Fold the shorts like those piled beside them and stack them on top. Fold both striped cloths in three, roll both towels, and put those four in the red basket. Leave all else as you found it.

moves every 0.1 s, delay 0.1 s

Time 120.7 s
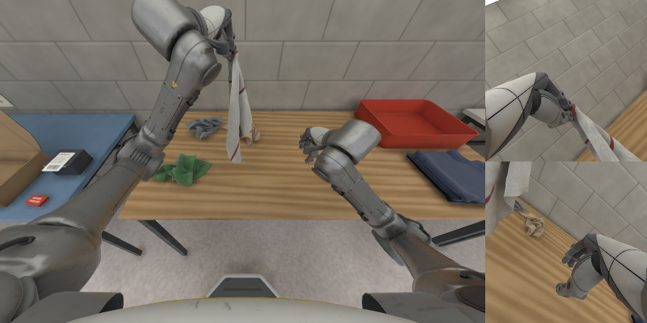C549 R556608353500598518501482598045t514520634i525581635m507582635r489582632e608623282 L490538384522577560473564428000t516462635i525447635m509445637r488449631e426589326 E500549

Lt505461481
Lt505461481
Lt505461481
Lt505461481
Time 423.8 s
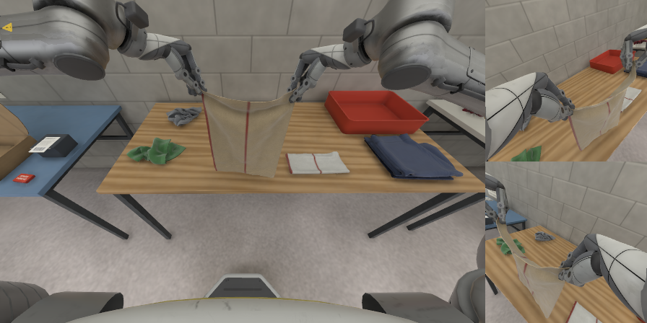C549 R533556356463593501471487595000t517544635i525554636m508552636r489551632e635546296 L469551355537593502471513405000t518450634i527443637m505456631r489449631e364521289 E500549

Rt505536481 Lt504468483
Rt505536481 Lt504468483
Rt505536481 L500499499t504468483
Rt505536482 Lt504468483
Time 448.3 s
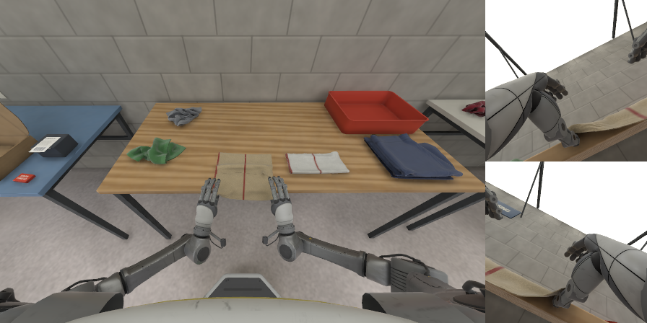C549 R528647341479507597498400507087t510499634i525603635m506603635r489603632e611632259 L473648338521507598499600493088t510501634i525397635m507397635r489397631e394639245 E500549

L500498495
L499498493
L500498493
L500499493
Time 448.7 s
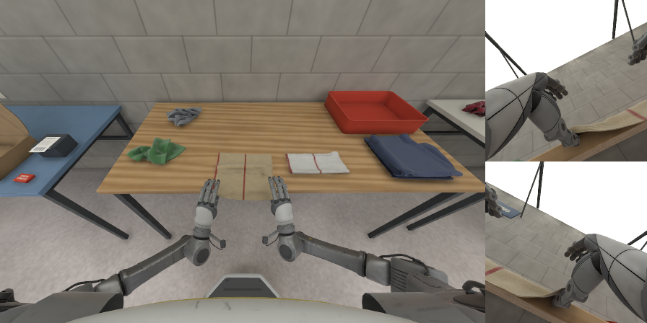C549 R528647341479507597499400507087t510499634i525603635m506603635r489603632e611632259 L472647337521507598499600493088t510501634i525397635m507397635r489397631e393639244 E500549

R500499499 L500499494
L500499496
hold
hold
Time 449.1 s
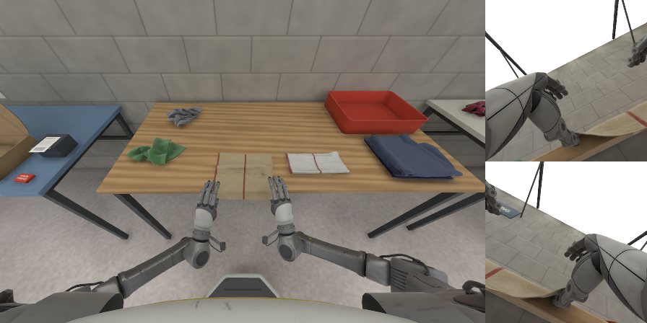C549 R528647341479507597499400507087t510499634i525603635m506603635r489603632e611632259 L473647335521507598499600493088t510501634i525397635m507397635r489397631e393639242 E500549

R500500498i500498500m500498500r500499500 L500501499t500498500i500503500m500502500r500501500
R500502498t501504500i500495500m500495500r500496500 L499502499t501495500i500506500m500505500r500505500
R500502498i500495500m500495500 L499502500i500506500
R500502498i500495500m500495500r500496500 L499502500t501495500i500506500m500505500r500505500
R500502498t501503500i500495500m500495500r500496500 L500502500t501495500i500506500m500505500r500505500
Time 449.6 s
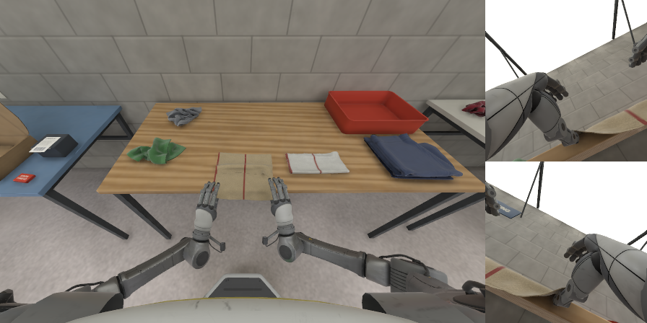C549 R528648340479507597499400507080t511503634i525599635m506599635r489600632e610632259 L472648335521507598499600493079t511497634i525403635m507401635r489401631e393639243 E500549

R501503498t501504500i500495500m500495500r500496500 L500502499t501495500i500506500m500505500r500505500
R501502498i500495500m500495500r500495500 L500502499t501495500i500506500m500505500r500505500
R501502498t501504500i500495500m500495500r500495500 L499503499t501495500i500506500m500505500r500505500
R500502498t501504500i500495500m500495500r500495500 L499503500t501495500i500505500m500505500r500505500
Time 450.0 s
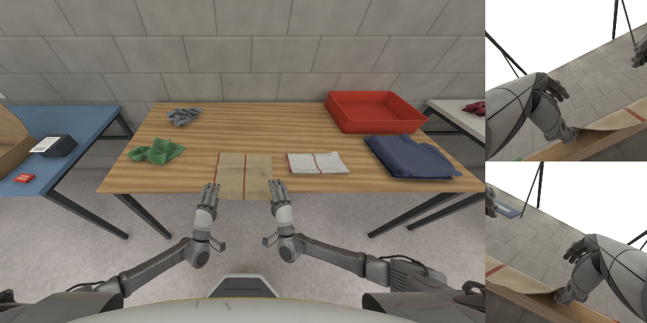C549 R529649340479507597499400507070t511506634i525593635m506593635r489595631e610633259 L472649335521507598499600493067t512491634i525410635m507407635r489407631e393639243 E500549

R500503498t501504500i500495500m500495500r500495500 L500503500t501495500i500505500m500505500r500505500
R500502498t501504500i500495500m500495500r500495500 L500502500t501496500i500505500m500505500r500505500
R501502498t501504500i500495500m500495500r500495500 L499502499t501496500i500505500m500505500r500505500
R501502498t501505500i500495500m500495500r500495500 L499502499t501496500i500505500m500505500r500505500
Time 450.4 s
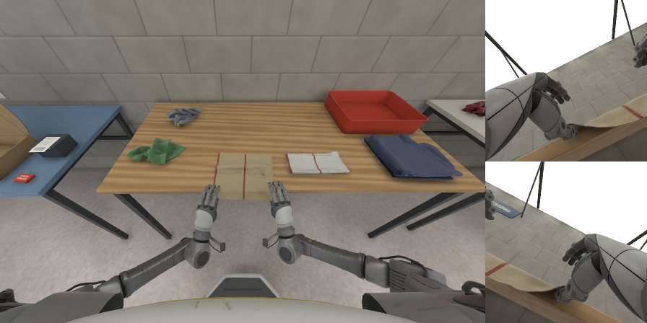C549 R529651339479507597499400507059t512511634i525586635m506587635r489589631e610633258 L472650335521507598499600493055t513486634i525417635m507413636r489413631e394639243 E500549

R500502498t501505500i500495500m500495500r500495500 L499503500t501496500i500505500m500505500r500505500
R500502498t501504500i500495500m500495500r500495500 L500503500t501496500i500505500m500505500r500505500
R500502498t501504500i500495500m500495500r500495500 L500502500t501496500i500505500m500505500r500505500
R501502498t501504500i500495500m500495500r500495500 L499502499t501496500i500505500m500505500r500505500
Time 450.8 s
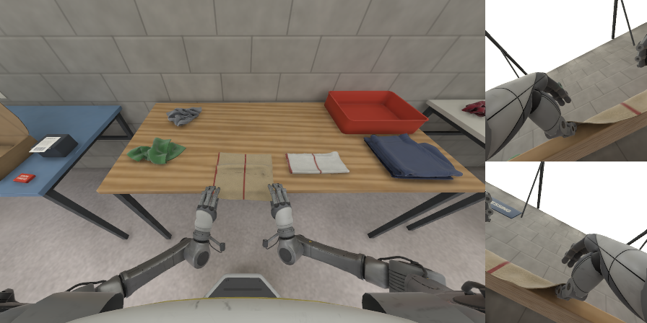C549 R529652339479507597499400507047t513517634i525580635m506580635r489583632e610633258 L472652336521507598499600493044t513481634i525423635m507420635r489419631e394639243 E500549

R501502498t501504500i500495500m500495500r500495500 L499502499t501496500i500504500m500505500r500505500e503502497
R501503498t501504500i500495500m500495500r500494500 L499503499t501496500i500505500m500505500r500505500
R500503498t501504500i500495500m500495500r500494500 L500503500i500505500m500505500r500505500
R500502498t501504500i500495500m500495500r500494500 L499502500t501497501i500505500m500505500r500505500
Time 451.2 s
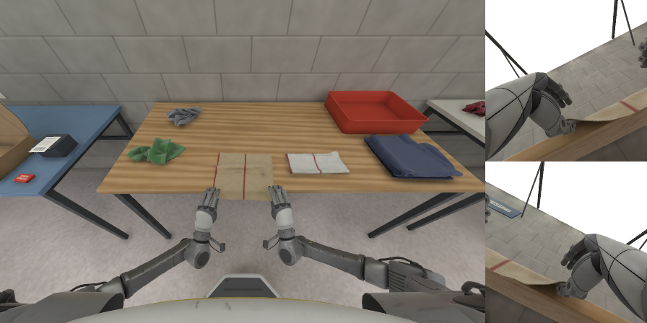C549 R529653338479507597499400507036t514521634i525574635m506574635r489576632e609633258 L472653336521507598499600493033t514476634i525429635m507426635r489426631e395640243 E500549

R500502498t501504500i500495500m500495500r500494500 L499502500t501497501i500505500m500505500r500505500
R500502498t501504500i500495500m500495500r500494500 L499502499t501496500i500505500m500505500r500505500
R500502498t501504500i500495500m500495500r500494500 L500502499t501494500i500505500m500506500r500505500
R500502498t501504500i500495500m500495500r500494500 L500502500t501494500i500505500m500506500r500505500
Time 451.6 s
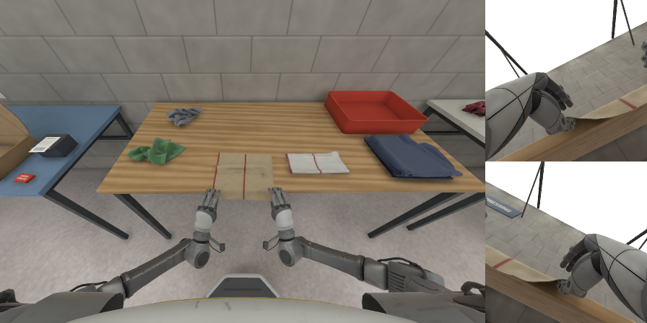C549 R529654338479507597499400507025t515526634i525567636m506568635r489568632e609634257 L471654336521507598499600493023t515472634i525435635m507432636r489432631e395640243 E500549

R501503498t501504500i500495500m500495500r500494500 L500503500t501495500i500505500m500506500r500505500
R501503498t501504500i500495500m500495500r500494500 L499503500t501495500i500505500m500506500r500506500
R500502497t501505500i500494500m500495500r500494500 L499503499t501495500i500505500m500506500r500506500
R500502497t501505501i500494500m500495500r500494500 L500502500t501495500i500506500m500506500r500506500
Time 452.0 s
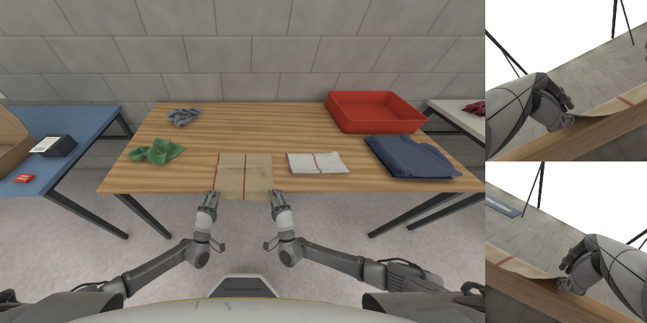C549 R530656337479507597498400507015t515531634i525561636m506561635r489561632e609634257 L471656336521507598499600493010t516466634i525441636m507440636r489438632e396640243 E500549

R500502498t501504501i500494500m500495500r500494500 L500502500t501495500i500506499m500506499r500506500
Rt501505500i500494499m500495500r500494499 Lt501495500m500506500r500506500
Rt501507500i500495499m500495500 Lt501495500
Rt501507500m500495500r500498500 Lt501493499m500503499
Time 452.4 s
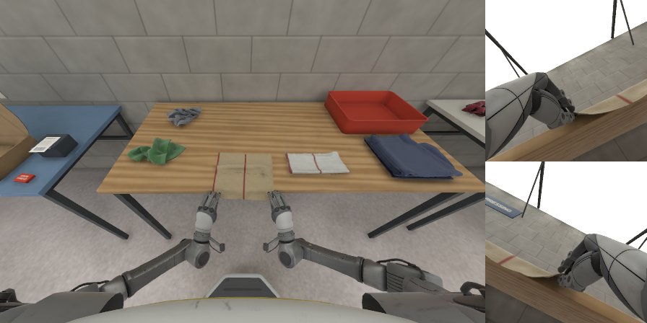C549 R530657337479507597499400507003t516536635i525554636m506555636r489553632e608634257 L471657336521507598499600493000t516462635i526447635m507446636r489446632e396640244 E500549

Rt501506500 Lt501495499
Rt501508499 Lt502483494i497507497m499506496
Rt502513496i498494497m500496497 Lt503471488i495514494m499510495
Rt503526490i496487494m499492495 Lt505462482i494520491m498513493
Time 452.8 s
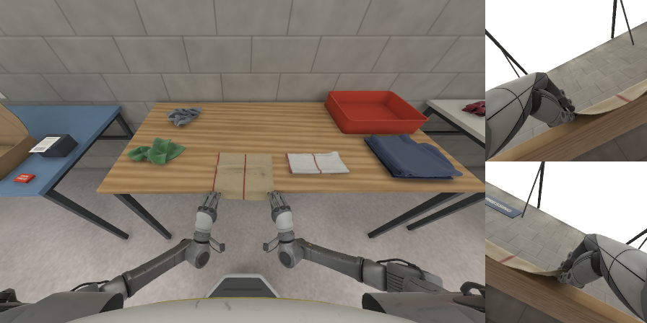C549 R530657337479507597499400507000t516539636i525553635m506553637r489551632e608634257 L471657336521507598499600493000t517461635i525447635m507446636r489448632e396640244 E500549

Rt505538482i494481491m499488493 Lt505463482i496521490
Rt505540480i494481490m499488493 Lt505463482
Rt505539481 Lt505463482
Rt505538481 Lt505462482
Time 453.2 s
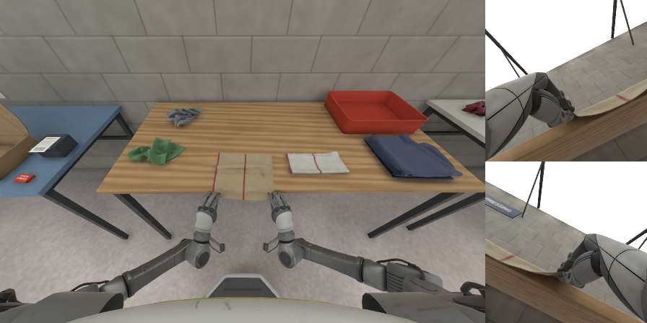C549 R530657337479507597499400507000t517541635i525551635m506552636r489551632e608634257 L471657336521507598499600493000t517460635i525448635m509446637r489448632e396640244 E500549

Rt505537482 Lt505462482
Rt505536482 Lt505462482
Rt505536482 Lt505462482
Rt505536482 Lt505462482
Rt505535482 Lt505462481
Rt504535482i493481490 Lt505462481
Rt504534482 Lt505462481
Rt504534482 Lt505462481
Rt504534483i493479490 Lt505462481
R500498499t504534483 L500499499t505462481
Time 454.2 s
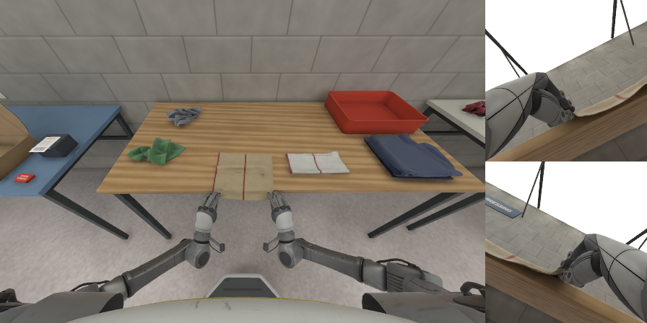C549 R530657337479507597499400507000t517544634i525553635m504552636r489551632e608634257 L471657336521507598499600493000t517459635i525448635m509446637r489448632e396640244 E500549

R500492500497501500500t504534483 L500492500497499500500t505462481
R500485502494501500500t504534483 L500485501494498500500t505462481
R500481502492501500500t504534483 L500480502493498500500t505462481
R501480502492502500500t504534483 L499480503492499500500t505462481
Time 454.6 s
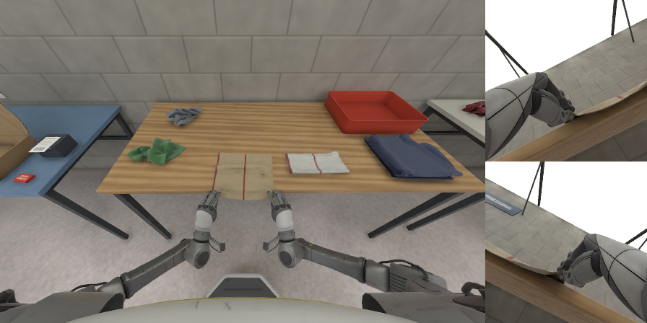C549 R530654337480511597499401511000t517544634i526553635m504552636r489551632e610633256 L471654337520511597499599489000t517459635i525448635m509446637r489448632e395640242 E500549

R500480503492502500500t504534483 L499480503492499500500t505462481
R500481503493501500500t504534483 L500481502493499500500t505462481
R500487501495501500500t504534483 L500487501496499500500t505462481
Rt504534483 L500494500t505462481
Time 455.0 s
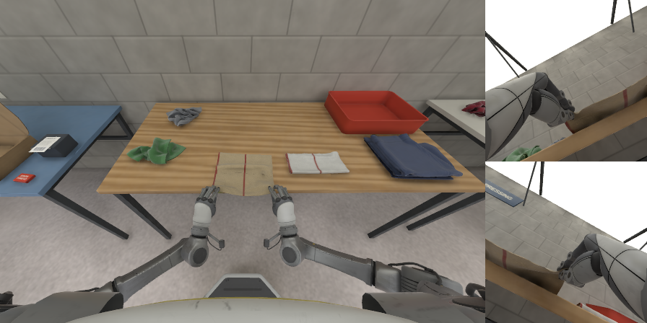C549 R530647339482523596499403523000t518544634i526553635m504552636r489551632e615631254 L471647338518522596499597478000t517459635i525448635m509446637r489448632e392638238 E500549

Rt504534483 L500499499500500500500t505462481
Rt504534483 Lt505462481
Rt504534483 Lt505462481
Rt504534483 Lt505462481
Rt504534483 Lt505462481
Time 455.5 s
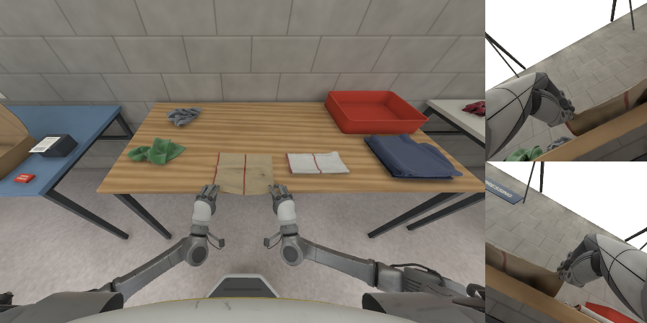C549 R530645339483524595499403525000t518544634i526553635m504552636r489551632e615631253 L471646338518524596499597476000t517459635i525448635m509446637r489448632e392638238 E500549

R500496502497500500500t504534483 L499495503497499501500t505462481
R501488508491500499500t504534483 L499487509490499502500t505462481
R501481511486500498500t504534483 L500479513485499502500t505462481
R501479512484501497500t504534483 L500476514484500502500t505462481
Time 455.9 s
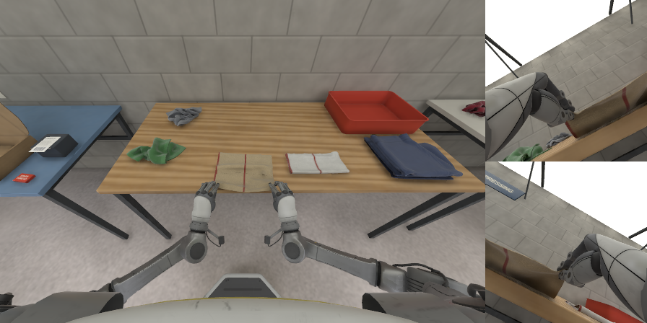C549 R530643341483532593498405532000t518544634i526553635m504552636r489551632e616630253 L471643341516532593498595467000t517459635i525448635m509446637r489448632e392638236 E500549

R501480513483501497500t504534483e505495503 L500476515484500502500t505462481
R500482516483500498500t504534483 L499478517484499502500t505462481
R500482518483500498500t504534483 L499479520484499502500t505462481
R500483519483500498500t504534482 L500480522484500502500t505462481
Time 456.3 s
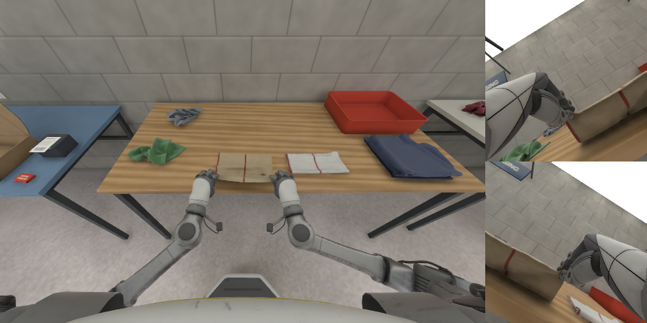C549 R531637347485554583495416554000t518545634i526553636m504552636r489551632e619628254 L470635348515554583496584446000t517459635i525448635m509446637r489448632e398642233 E500549

R499484520484501497500t504534482 L501483522483500503500t505463481
R499487522484501497500t504534482e498490533 L501487523483499503500t505463481
R499489522483500498500t504534483e498486538 L501490524483499503500t505463481
R500491523483500498500t504533483e499483539 L501490525483499503500t505463482
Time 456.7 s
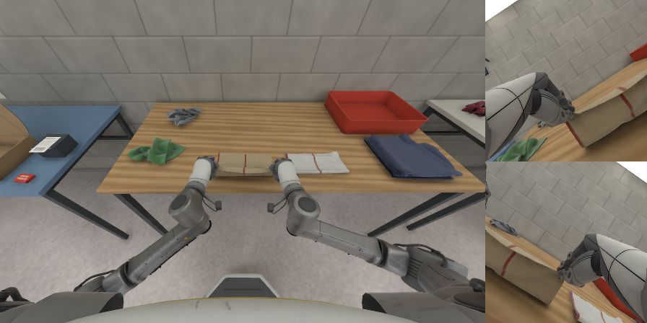C549 R531632356487573568493431572000t518545634i527554636m504552636r489551632e618626264 L470630357513572568493569428000t517459635i525448635m509446637r489448632e400642248 E500549

R500492522483501497500t504533483e497482540 L501491525483500503500t505463482
R500495523483501497500t504533482 L501494525483500502500t505463482
R500497523483500498500t504533482 L500497526483499502500t505463481
R500499524483500498500t504533483 L500499526483499502500t505463481
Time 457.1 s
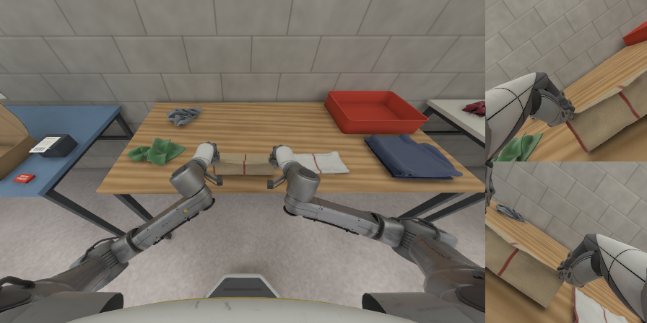C549 R531630365490587548491451587000t518545634i527554636m503553636r489551632e617618279 L471629367510587548491549413000t517459635i525448635m509446637r489448632e400636269 E500549

R500501523483501498500t504533483 L500501525483500502500t505463482
R500503522483501498500t504533483 L500503524483500502500t505463482
R500505521483500498500t504533483e492478530 L500506524483500502500t505463482
R500507521483500498500t504533483e491478529 L500507524483499502500t505463482
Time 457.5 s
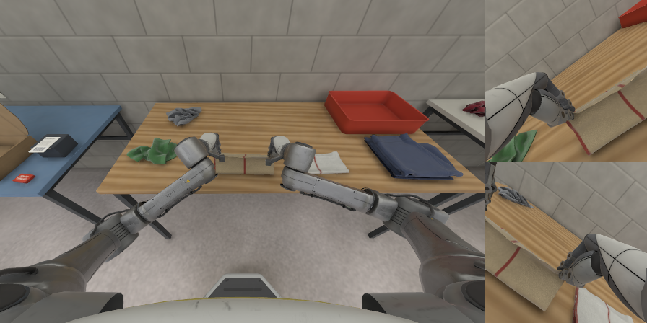C549 R531632373493596525491474596000t518545634i527554636m503553636r489551632e614610292 L471631376507596526490526404000t517459635i525448635m509446637r489448632e403629286 E500549

R500508521483500499500t504533483e489480527 L500509522483499502500t505463482
R500510519483501499500t504533483 L500511520484500501500t505463482
R501512517484501498500t504533483 L500514519484500501500t505463482
R500514515484500498500t504533483 L500515518484500502500t505463482
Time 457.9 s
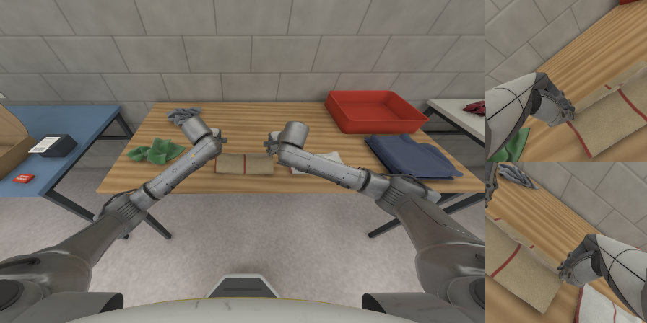C549 R531637381495600501491499600000t518545634i527554636m503553636r489551632e609602303 L471635385505600502490502400000t517459635i525448635m509446637r489448632e408621298 E500549

R500515514483500499500t504533483 L500516516484499502500t505463482
R501516512483500499500t504533483 L500518514484499501500t505463482
R500518510484500499500t504533483 L500520511484500501500t505463482
R500519509484500499500t504533483 L500520510484500501500t505463482
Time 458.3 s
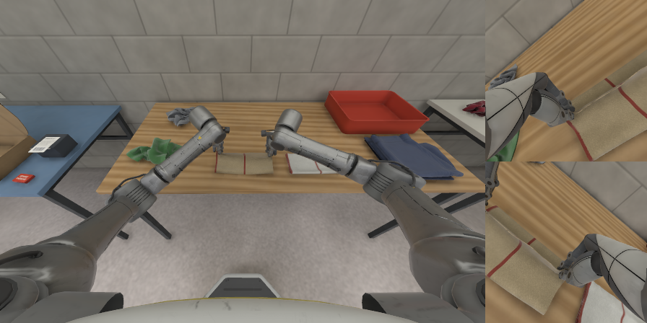C549 R531644386497597477491523597000t518546634i527554636m503553636r489551632e602598311 L471643390503597477491478403000t517459635i525448635m509446637r489448632e415615307 E500549

R500515507487500499500t504533483 L499516507487500501500t505463482
R500507504493500499500t504533483 L500508503493500501500t505463482
Rt504533483 Lt505463482
Rt504533483 Lt505463482
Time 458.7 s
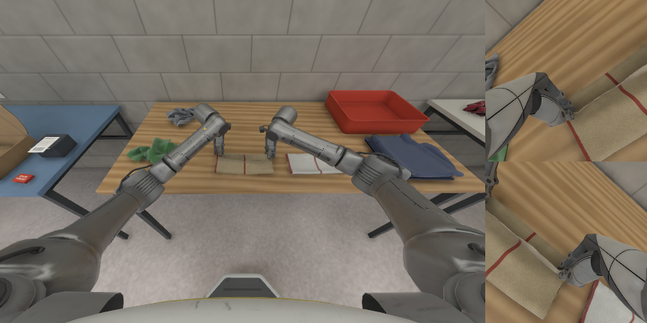C549 R531649387498592462491538592000t518546634i527554636m503553636r489551632e595595316 L471649392502593462491462408000t517459635i525448635m509446637r489448632e422609313 E500549

Rt504533483 Lt505463482
Rt504533483 Lt505463482
Rt504533483 L499500500t505463482
R500500501497501499500t504533483 L499500501497499501500t505463482
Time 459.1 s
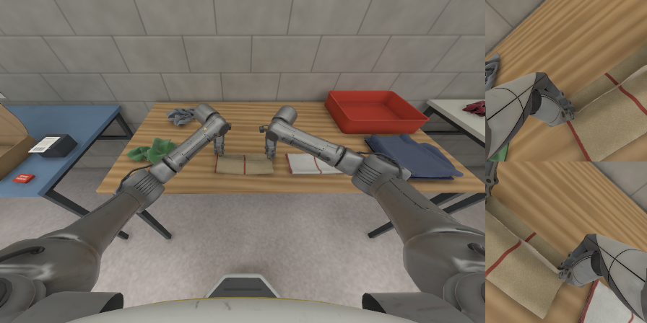C549 R531649388498593462491537592000t518546634i527554636m503553636r489551632e595596316 L471649392502593463491463407000t517459635i525448635m509446637r489448632e422610313 E500549

R501500502493501498500t504533483 L499501502493499502500t505463482
R501501504492501497500t504533483 L499501503492499503500t505463482
R502501504492501497500t504533483 L498502503491499503500t505463482
R501501504491502497500t504533483 L498501502491498503500t505463482
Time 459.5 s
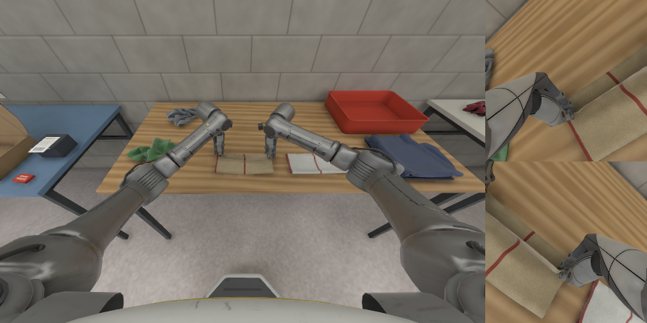C549 R532650389500589454494546589000t518546634i527554636m503553636r489551632e591594319 L471649393500589454494455411000t517459635i525448635m509446637r489448632e425606316 E500549

R501500503491501497500t504533483 L498500502492498503500t505463482
R501499501495501498500t504533483 L498500500495499502500t505463482
Rt504532483 L498499499t505463482
Rt504532483 Lt505463482
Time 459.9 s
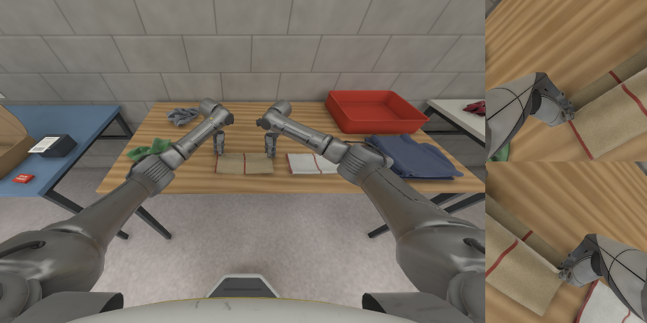C549 R532650390501584446497554584000t518546634i527555636m503553636r489551632e584591322 L470650394498584446497446416000t517459635i525448635m509446637r489448632e430601320 E500549

Rt504532483 Lt505463481
Rt504532483 Lt505463482
R502499500502500500500t502524489i494485493m502492495r500504500 L498498500503500500500t503472487i496512494m497508494r500497500
R501497500505500500500t500505497i497500498m503504498r500512500 L499497500506500500500t501491495i499497499m498497497r500488501
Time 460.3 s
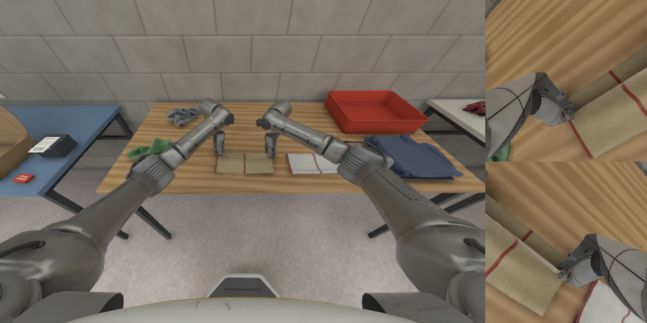C549 R532650390501584446497554584000t518546633i527555636m503553636r489551632e584591322 L470650394498584446497446416000t517459635i525448635m509446637r489448632e430601320 E500549

R501497500505500500500t498489500i500511500m502514499r500515500 Lt499506499i500486500m499488499r500485500
Rt498486501i504510499m501515500r500508499 Lt498510500i501485500m499487499r500490500
R501499499t497485501i502510498m501513500r500508500 Lt498513502i500486500m498488500r500493499
Rt499493501i500505499m501505500 Lt499506501i500494500m499495500
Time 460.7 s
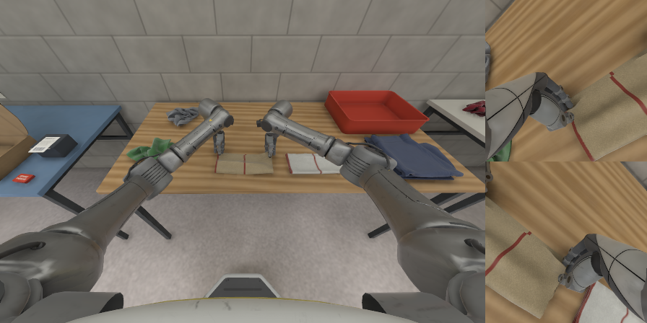C549 R532649390501587450497550587014t516536634i525566636m506566635r489564631e586591322 L470649394498587450497450413015t516464634i525434635m507433635r489434632e429603319 E500549

Rt500499500i500501500m500501500 Li500499500m499500500
Lt500499500i500502500m500502500
R499498498m500499500 Lm500501500
R499498497 L500498498
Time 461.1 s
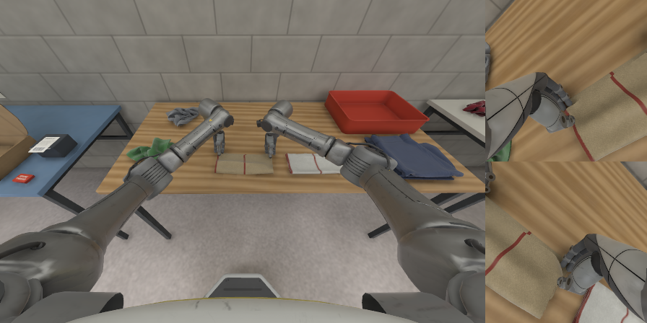C549 R532649390501587450497550587021t516532634i525569635m506569635r489569631e586591321 L470649394498587450497450413020t516468634i525431635m506432635r489431631e429603319 E500549

hold
hold
hold
R499499503503499500500 L500499501503501499500
R499499506505499501500 L501499504506501499500
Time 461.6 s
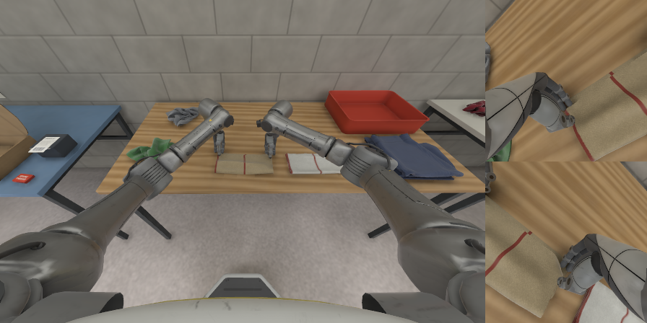C549 R532649390501587450497550587020t516532634i525569635m507569635r489569631e587592321 L470649394498587450497450413020t516467634i525432635m506432635r489431631e428603319 E500549

R498499507506499502500 L501499506507501498500
R499499507506500502500 L501499506506500498500
R499500508507500502500e501500500 L501500506506500498500
R499500508507499502500 L501500506507501498500
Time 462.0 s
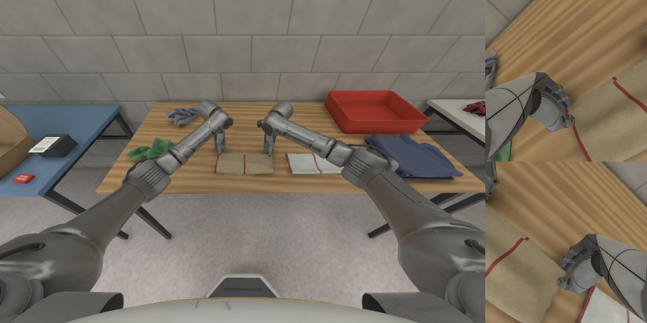C549 R532649394500591458495542591020t516533634i525569635m507569635r489569631e587592321 L471649397500591458495458409020t516467634i525432635m506432635r489431631e427604318 E500549

R500499510507499501500 L500500508507501499500
R500499511507500501500 L500499509507500499500
R500500512507501501500 L500499511507499499500
R500500512507501500500 L500500510506500500500
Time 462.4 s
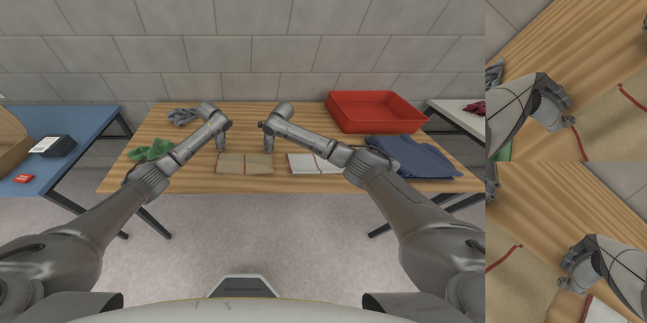C549 R531650399498594467494533594020t516533634i525569635m507569635r489569631e588592320 L471650402501594467494467406020t516467634i525432635m506432635r489431631e426606317 E500549

R500499512507500500500 L499500510506500500500
R499498512507500501500 L500498510507500500500e499497502
R500492512508500501500 L500491511509499499500
R500484513510500500500 L500483511511499499500
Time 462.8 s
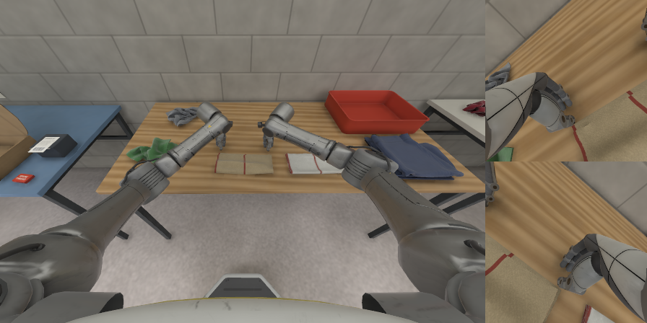C549 R531650405497597476494524597020t516533634i525569635m507569635r489569631e588593320 L471650407501597476494476403020t516467634i525432635m506432635r489431631e426605317 E500549

R500479513511501500500 L499480510511500499500
R500479511511501501500 L499479509511500499500
R503475506509500501500 L497476505508500499500
R505471501506499502500 L495471500506501498500
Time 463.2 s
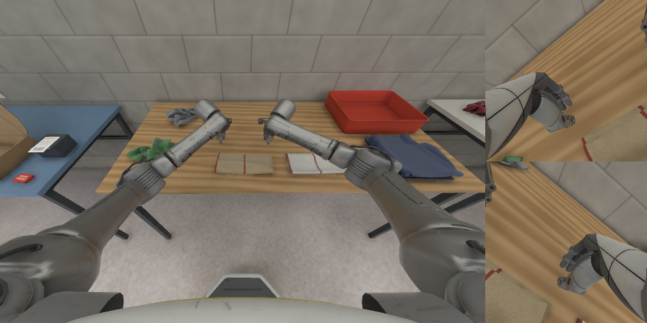C549 R531642411497599490495509599020t516533634i525569635m507569635r489569631e589593320 L471642412503600491494491401020t516467634i525432635m506432635r489431631e423605316 E500549

R506467499504498502500 L494467497504501498500
R506467498504498502500e512486501 L494467495504501498500
R505466498504499502500 L494467496504502498500
R505469498503499502500 L494469497503502498500
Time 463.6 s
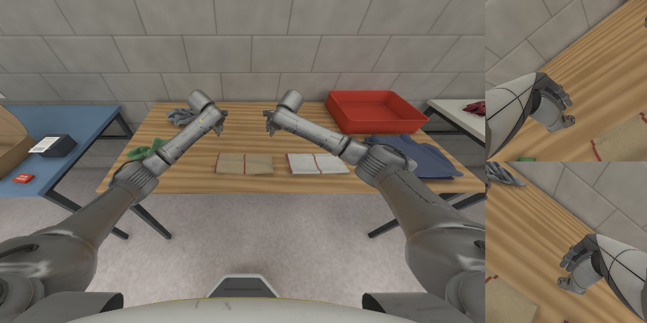C549 R534629411494600497492502600020t516533634i525569635m507569635r489569631e595589319 L469629412505600498493498400020t516467634i525432635m506432635r489431631e418604316 E500549

R503480498502499501500 L496480498502501499500
R501492499 L498492498
hold
hold
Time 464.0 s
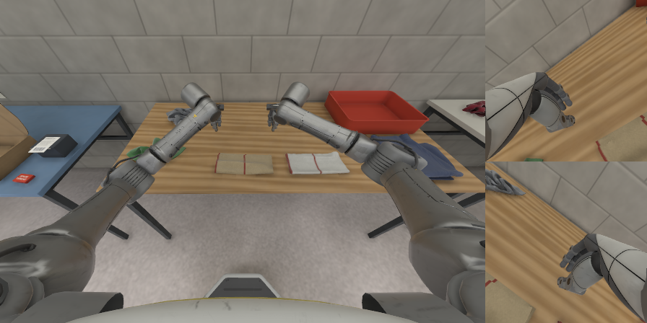C549 R535622411493600500491500600020t516533634i525569635m507569635r489569631e599586319 L467623411507600500491501400020t516467634i525432635m506432635r489431631e415603316 E500549

L500499499
hold
R503498489t499496500i500504500m500504500r500505500 L496497489t499503500i500496500m500496500r500496500
R508495472501499500500t499492500i500508500m500508500r500508500 L490495472501501500500t499507500i500493500m500493500r500493500
R513492458502498500500t498490500i500510500m500511500r500510500 L484492459502502500500t498510499i500490500m500490500r500490500
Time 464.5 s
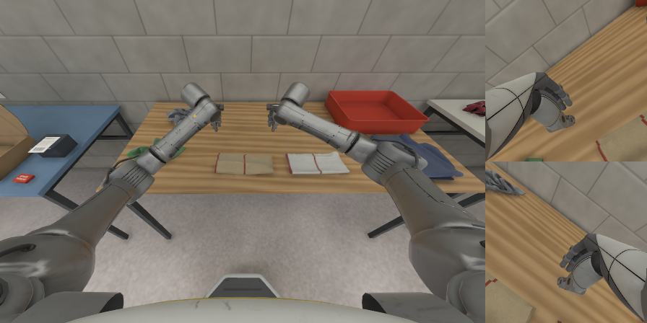C549 R535622410493600500491500600021t516532634i525570635m507569635r489570631e599586318 L467622410507600500491501400021t516468634i525431635m506431635r489430631e414603315 E500549

R514490453503497501500t499491500i500509500m500509500r500508500 L482491453503503499500t498510499i500491500m500491500r500490500
R514491453502497501500r500505500 L482491453502503499500e469513475
R513493455502498500500e531500475 L482493455501502500500r500497500
R513493456502498500500 L481492456501502500500
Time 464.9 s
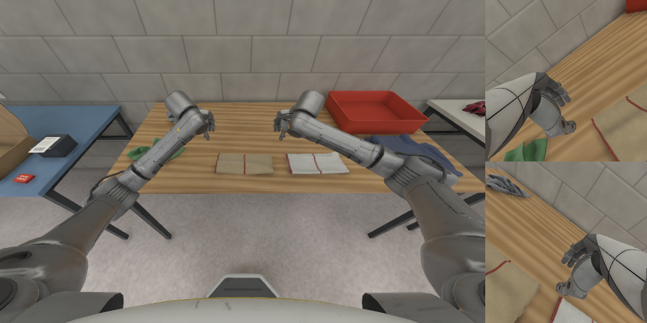C549 R541619393492600503488496599043t514521634i525581635m507581635r489581631e613589308 L460619393508600504488505401043t514479634i525420635m506420635r489419631e402610305 E500549

R514493455501497500500 L481492455501502500500
R514492454501497500500 L482492454502503500500
R514491454501498500500 L482492454502503500500
R510493464501498501500 L486494464
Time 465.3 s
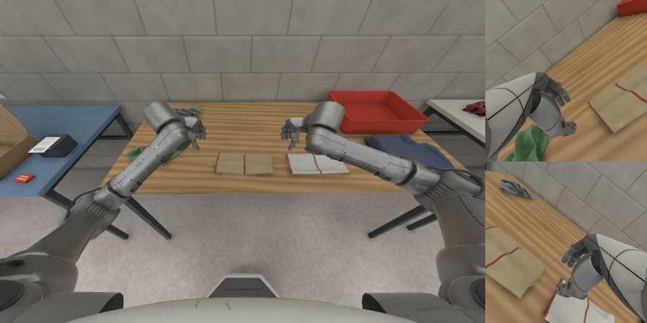C549 R546617375492599507485492599045t514520634i525581635m507581635r489582631e626589296 L453616375508599507485508401045t514480634i525419635m506419635r489418631e391615293 E500549

R505497481 L492497482
hold
hold
hold
